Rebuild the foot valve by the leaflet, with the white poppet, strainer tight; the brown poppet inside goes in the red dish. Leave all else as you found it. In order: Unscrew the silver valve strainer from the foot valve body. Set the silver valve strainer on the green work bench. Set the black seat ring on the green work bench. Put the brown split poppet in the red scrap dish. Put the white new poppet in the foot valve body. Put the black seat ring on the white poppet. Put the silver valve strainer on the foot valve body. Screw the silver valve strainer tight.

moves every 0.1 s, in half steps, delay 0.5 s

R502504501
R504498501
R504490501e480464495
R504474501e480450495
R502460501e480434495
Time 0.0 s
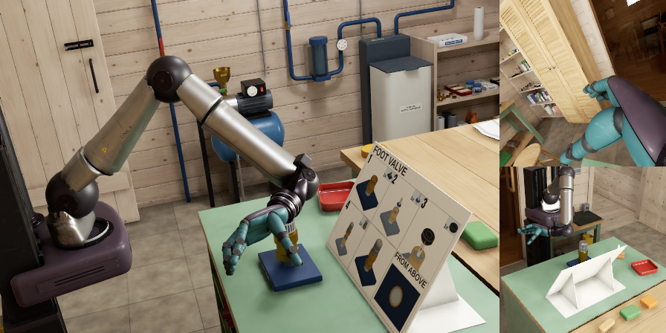C522 R490637471509538408404479482096t515488623i521606624m504606625r487607622l472604602e455571550

R502448501e478426496
R502436501e474418497
R504438501e474420497
R504444501e476422496
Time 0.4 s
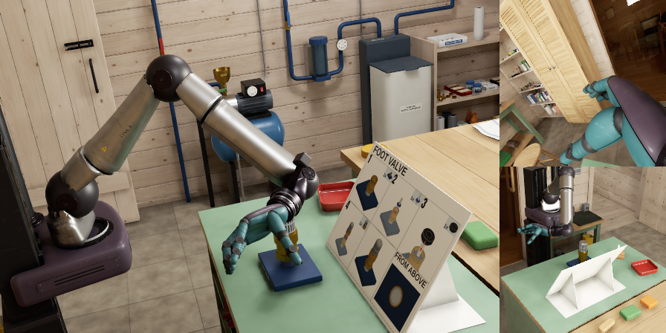C522 R490635471509538408404479482096t515488623i521606624m504606625r487607622l472604602e455570550

R504450501e478426496
R504452501e480426495
R504452501e480426495
R504452501e480424495
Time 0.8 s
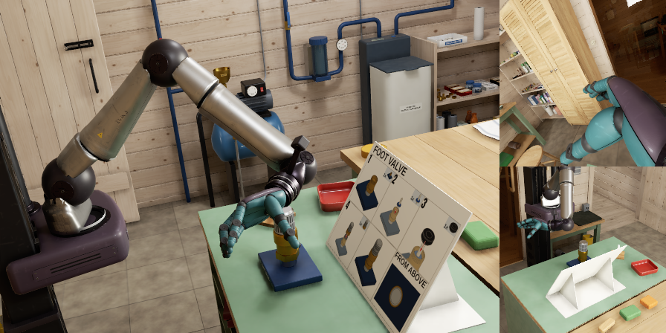C522 R490626471509538408404479482096t515488623i521606624m504606625r487607622l472604602e454562550

R504448501e478422496
R504448501e478422496
R504448501e478422496
R504450501e478424496
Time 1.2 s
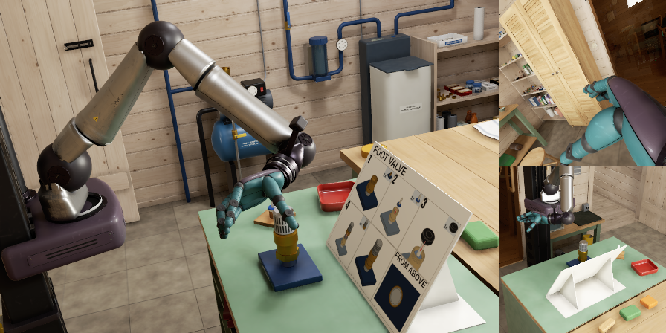C522 R490616471509538408404479482096t515488623i521606624m504606625r487607622l472604602e454553550

R504450501e478424496
R504452501e478424496
R504456501e480426495
R504468501e484434494
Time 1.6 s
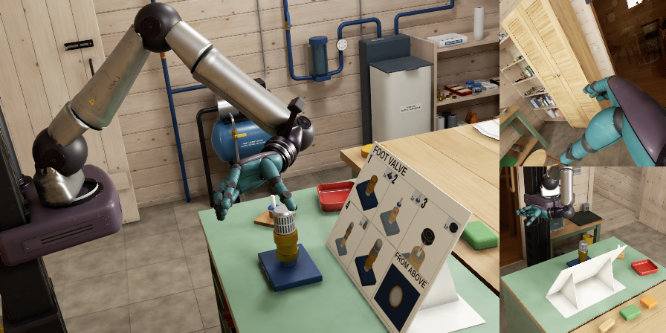C522 R490607471509539408404479482096t515488623i521606624m504606625r487607622l472604602e454544550

R504482501
hold
hold
hold
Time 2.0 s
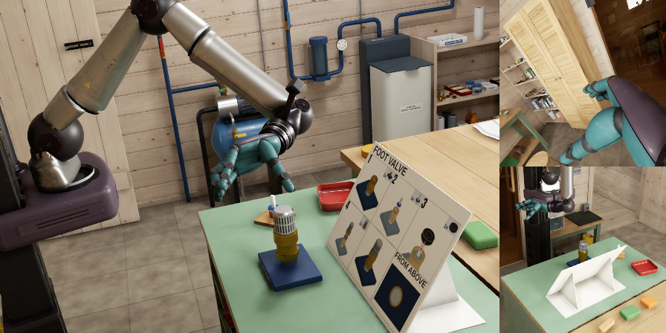C522 R490599471509538408404479482096t515488623i521606624m504606625r487607622l472604602e454535550

hold
Ri501500500r500495501
Rm501500500r500472499l501485506
Ri502500500m502500500r501440477l505454502
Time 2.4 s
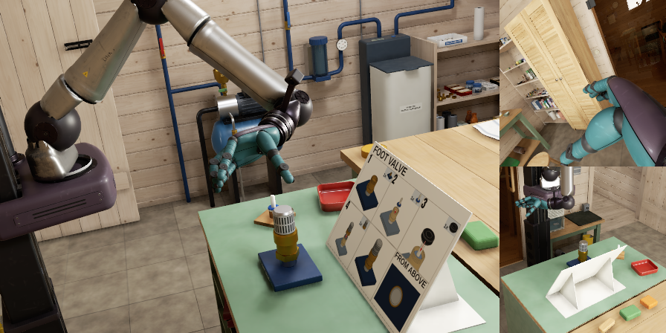C522 R490595471509539408404479482096t515488623i521606624m504606625r487607622l472604602e455530550

Rr502441452l507437478
Rr505466447l506453454
Rr503492468l504481457
Rr500499492l500500479
Rr500500498l500501493
Rr499500497l501500497
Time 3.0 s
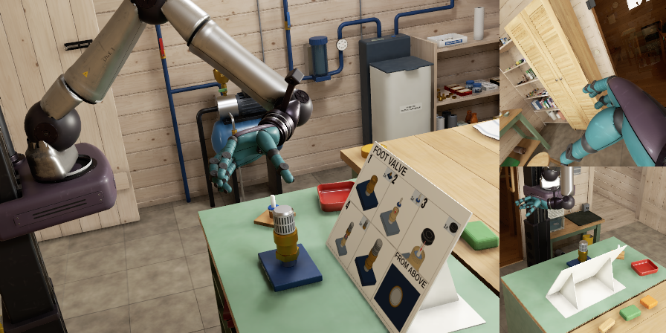C522 R490595471509538408404479482096t515488623i522605624m505606625r485574619l473586609e455530550

R504502499501498502500
R507506494499494504500
R507510488500488508500e476472481
R510516483500482515500e474472472
